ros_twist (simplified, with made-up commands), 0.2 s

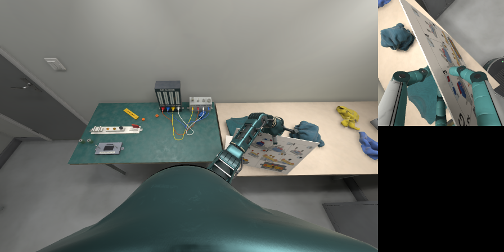R 412 -522 1069, -14 -48 -87, -26 86 -43, 41, tips 0 -29 153, 25 14 153, -25 14 152. Base. Camera 100 -5 1714, 55 -4 -83, -7 -100 0

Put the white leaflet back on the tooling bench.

twist: {linear: {x: -0.002, y: -0.002, z: -0.003}, angular: {x: 0.00, y: 0.00, z: 0.00}}
gripper: {position: 0.039}
thumb: {thumb_x: 0.000, thumb_y: 0.008, thumb_z: 0.000}
index: {index_x: -0.007, index_y: -0.006, index_z: 0.000}
middle: {middle_x: 0.006, middle_y: -0.005, middle_z: 0.000}
cmd_vel: {linear: {x: 0.000, y: 0.000}, angular: {z: 0.00}}
